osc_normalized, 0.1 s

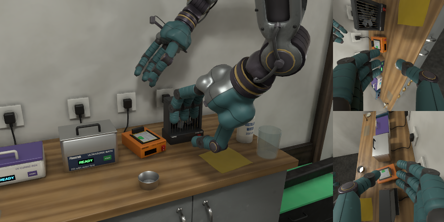R 831 -418 1066, 36 56 -74, 66 -72 -22, 51, tips 0 -41 232, 37 39 235, 0 39 234, -37 39 234. L 585 -173 988, 61 -39 -69, -58 38 -72, 52, tips 0 41 232, 37 -39 235, 0 -39 234, -37 -39 234. Camera 381 527 1295, 35 -87 -34, -93 -38 0

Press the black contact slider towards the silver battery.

[0.000, 0.000, 0.000, 0.000, 0.000, 0.000, 0.49, 0.000, 0.000, 0.000, 0.000, 0.000, 0.000, 0.000, 0.000, 0.000, 0.000, 0.000, 0.000, -0.004, 0.002, -0.002, 0.000, 0.000, 0.000, 0.48, 0.000, 0.000, 0.000, 0.000, 0.000, 0.000, 0.000, 0.000, 0.000, 0.000, 0.000, 0.000]
